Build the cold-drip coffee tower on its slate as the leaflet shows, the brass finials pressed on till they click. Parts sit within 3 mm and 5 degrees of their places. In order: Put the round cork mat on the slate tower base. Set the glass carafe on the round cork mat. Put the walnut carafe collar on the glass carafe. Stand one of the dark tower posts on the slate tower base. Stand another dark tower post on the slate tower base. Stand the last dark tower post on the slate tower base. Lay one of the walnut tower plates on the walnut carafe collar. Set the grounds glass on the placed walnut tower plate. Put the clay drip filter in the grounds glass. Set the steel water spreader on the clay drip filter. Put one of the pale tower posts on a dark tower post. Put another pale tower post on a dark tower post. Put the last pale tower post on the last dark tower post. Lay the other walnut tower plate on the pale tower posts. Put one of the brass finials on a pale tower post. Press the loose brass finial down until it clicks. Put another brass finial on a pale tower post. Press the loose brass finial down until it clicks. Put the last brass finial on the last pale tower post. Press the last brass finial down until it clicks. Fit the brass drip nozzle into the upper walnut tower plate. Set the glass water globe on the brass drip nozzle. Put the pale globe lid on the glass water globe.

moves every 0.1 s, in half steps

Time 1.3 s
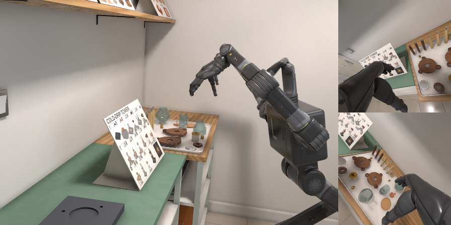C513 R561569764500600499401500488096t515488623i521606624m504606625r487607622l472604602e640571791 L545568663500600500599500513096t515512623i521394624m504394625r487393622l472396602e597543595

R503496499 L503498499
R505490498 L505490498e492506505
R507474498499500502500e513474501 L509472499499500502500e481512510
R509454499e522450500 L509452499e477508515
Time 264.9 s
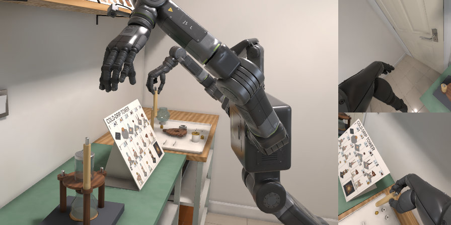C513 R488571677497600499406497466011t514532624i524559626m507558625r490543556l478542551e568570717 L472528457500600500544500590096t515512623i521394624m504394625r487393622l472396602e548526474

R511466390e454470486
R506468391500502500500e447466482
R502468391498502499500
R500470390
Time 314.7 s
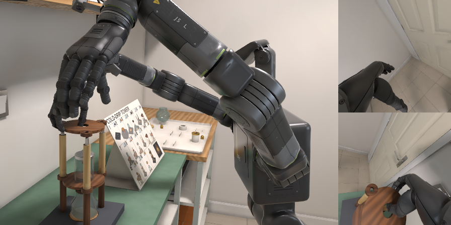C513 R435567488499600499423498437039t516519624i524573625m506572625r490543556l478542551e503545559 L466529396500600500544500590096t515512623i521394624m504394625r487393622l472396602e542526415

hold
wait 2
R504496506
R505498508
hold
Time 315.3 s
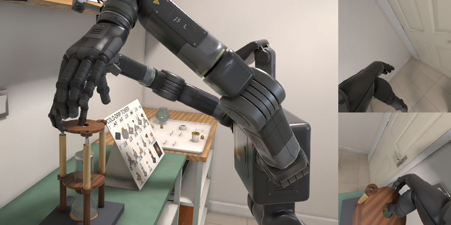C513 R435567488499600498423498437039t516519624i524573625m506572625r490543556l478542551e503545561 L466529396500600500544500590096t515512623i521394624m504394625r487393622l472396602e542526415

hold
hold
hold
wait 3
R505498504
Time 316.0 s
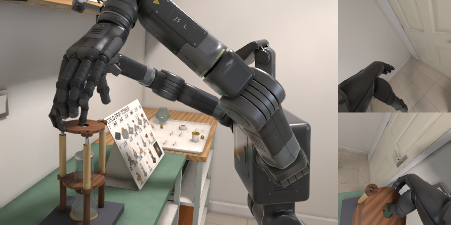C513 R435567488499600498423498437039t516519624i524573625m506572625r490543556l478542551e503545561 L466529396500600500544500590096t515512623i521394624m504394625r487393622l472396602e542526415

R507502505500502500500
R507506505t500523494
R506508502
R503506503
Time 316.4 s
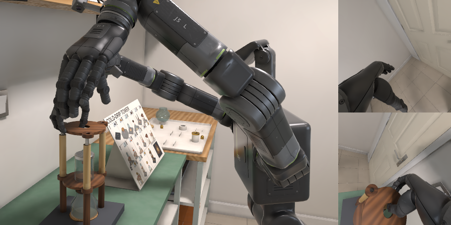C513 R436568489499600499422498437039t515520624i524573625m506573625r490543556l478542551e502545563 L466529396500600500544500590096t515512623i521394624m504394625r487393622l472396602e542526415

R503506503
R503508503
R503510503
R503510503
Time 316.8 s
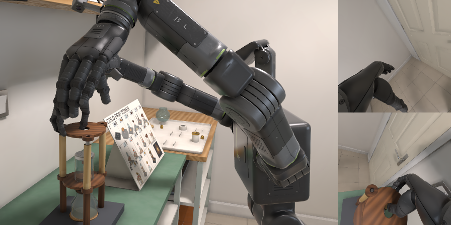C513 R436570489499600499422499437038t514520624i524574625m506573625r490543556l478542551e502546564 L466529396500600500544500590096t515512623i521394624m504394625r487393622l472396602e542526415

R503510503
R502510501t503522495m499488496
R501510503
R501510503
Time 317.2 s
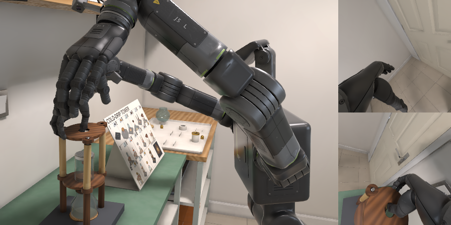C513 R436572489500600499422499437038t515520624i524574625m506573625r490543556l478542551e501547564 L466529396500600500544500590096t515512623i521394624m504394625r487393622l472396602e542526415

R503506503
R504502501t502521495i499488497m500488497
hold
Rt500510497i499492498m500494499
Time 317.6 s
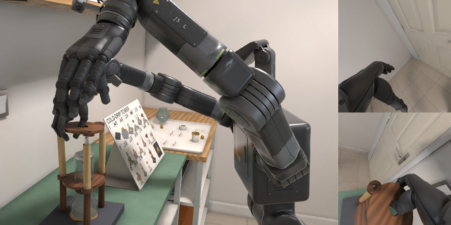C513 R436574489499600499422498437012t516536621i523565623m506561622r490543556l478542551e501548565 L466529396500600500544500590096t515512623i521394624m504394625r487393622l472396602e542526415

R503496503i499492499
Rt501510498i499491499m500497500
Rt502511497i499490499
Rt502512497i499489498m500497500
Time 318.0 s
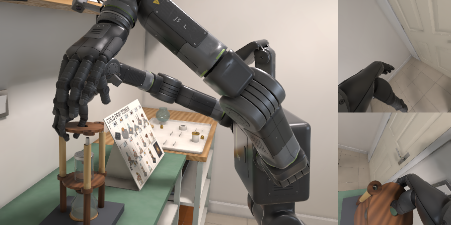C513 R436574489499600499422498437011t515536622i523565624m506559622r490543556l478542551e501548565 L466529396500600500544500590096t515512623i521394624m504394625r487393622l472396602e542526415

Rt503514495i499488497m500496499
hold
hold
hold
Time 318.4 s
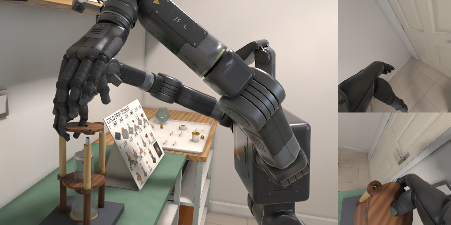C513 R436574489499600499422498437010t516536621i524564624m506557622r490543556l478542551e501548565 L466529396500600500544500590096t515512623i521394624m504394625r487393622l472396602e542526415

hold
Rt502510497i499492498m500498499
R504496501t501503499i500497500m500499500
Rt500499500i500501500m500501500
Ri500501500m500502500
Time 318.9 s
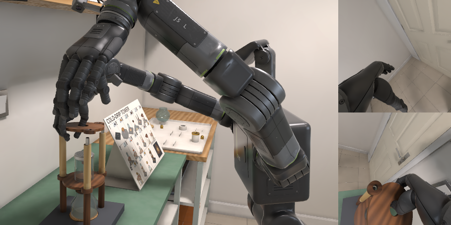C513 R436574489499600499422498437014t515533622i524566625m506558622r490543556l478542551e501548565 L466529396500600500544500590096t515512623i521394624m504394625r487393622l472396602e542526415

Rt500499500i500502500m500502500
Rt500499500i500502500m500503500
Rt500494501i500506500m500508501r500499501l500499501
R501496503t500484502i500514500m500516502r500499502
R503488503t500478502i499515501m500516503r500498506l501498505
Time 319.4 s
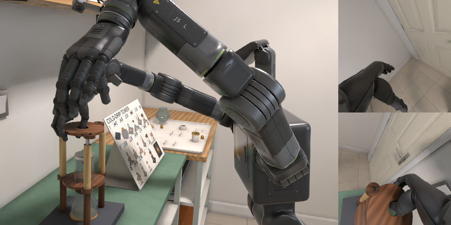C513 R436573489499600499422498437029t515526623i524574625m506568623r490542557l478541552e501548565 L466529396500600500544500590096t515512623i521394624m504394625r487393622l472396602e542526415

R503476503t500493502i499501501m500505502r500498509l501498508
R507454509t500505501i500492501m500497501
R515436517t500509500i500488500
R534434539500502500500t500506500i500494500m500502500e512460535
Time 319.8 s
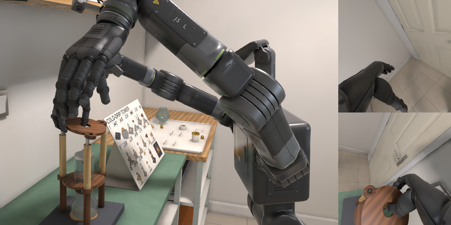C513 R437566490499600499422498437037t515521625i524573626m506572625r490540565l479539559e502544564 L466529396500600500544500590096t515512623i521394624m504394625r487393622l472396602e542526415

R554444564500504500500t500507499i500497499m500498499
R568466584500504500500t501514497i499494498m500493498r500500498l500501498
R576486592500504500500t501520494i499491497m500489497r500500497l501500497
R578500593500504500500t499496501i500500501m500499501r499500500l501500500
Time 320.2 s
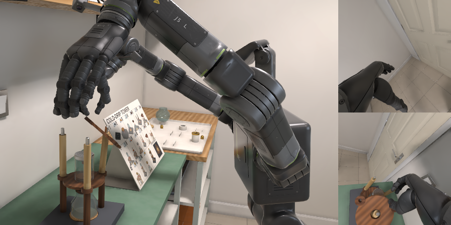C513 R449558505498600499420498440016t516535622i523565624m506566624r490540564l479539558e504539585 L466529396500600500544500590096t515512623i521394624m504394625r487393622l472396602e542526415

R578508593501504498500r500500502l500500502e524500615
R557508567t499488503r500500502l500500502e521502579
R528504532i500501500r500500501e511502537
R508502507501500498500
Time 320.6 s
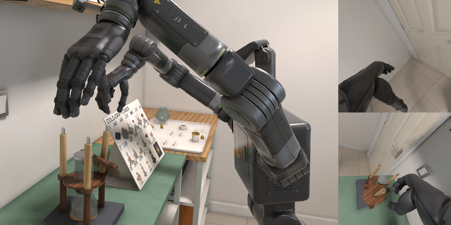C513 R460559518498600499419498441029t515525625i523569626m506569625r490540566l479539559e508539602 L466529397500600500544500590096t515512623i521394624m504394625r487393622l472396602e542526415

hold
hold
hold
hold
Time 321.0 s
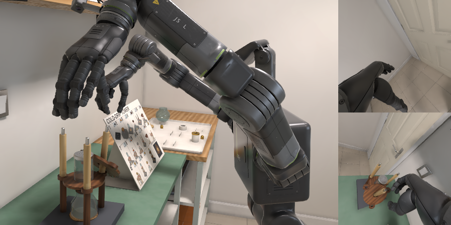C513 R460559518499600499419498441029t515525624i523569626m506569625r490540566l479539559e508539602 L466529396500600500544500590096t515512623i521394624m504394625r487393622l472396602e542526415

hold
hold
hold
hold
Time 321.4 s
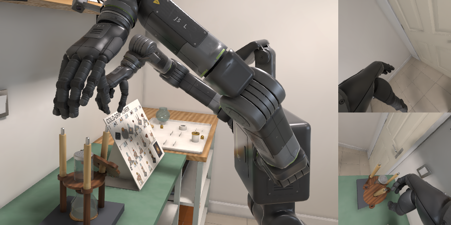C513 R460559518499600499419498441029t515525624i523569626m506569625r490540566l479539559e508539602 L466529396500600500544500590096t515512623i521394624m504394625r487393622l472396602e542526415

R502500507503496503500
R499502513507492509500
R495508519515488517500
R492512525520482521500
